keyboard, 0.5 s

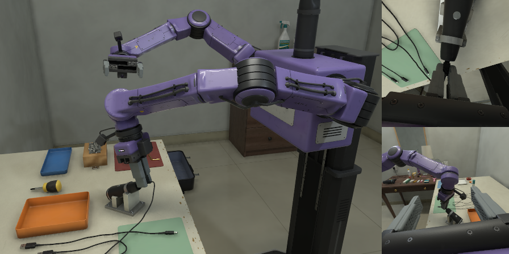R -210 224 1039, 23 7 -97, -97 -11 -23, 94. L -126 464 779, 23 96 -13, 43 2 90, 12. Camera 1386, 0 37 93, 100 0 0

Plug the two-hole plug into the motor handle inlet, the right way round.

L> a3 f2 w1 x12
